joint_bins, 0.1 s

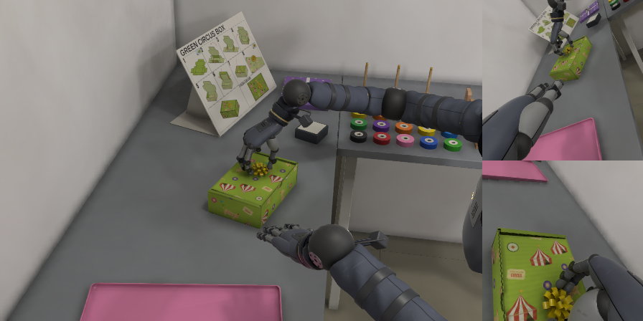R joints 73 36 -62 82 72 -69 3, 651 -151 87, -1 0 -100, 79 61 0, 42, tips 15 18 124, 24 74 125, 7 76 125, -10 42 59, -22 40 53. L joints 68 86 -54 118 113 -60 -28, 449 299 166, 14 -10 -99, -56 81 -16, 28, tips 56 -104 74, 27 -144 97, 4 -151 106, -17 -145 98, -40 -123 85. Torso joints 533. Base. Camera 297 1145 962, 25 -81 -54, -95 -30 1

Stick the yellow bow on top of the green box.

130 130 129 131 130 125 129 135 128 127 128 128 129 128 128 128 128 128 128 129 128 128 130 128 128 128 128 128 128 128 76 128 128 128 128 128 128 128 128 128 128 128 128 128 128 128 128 128 128 128
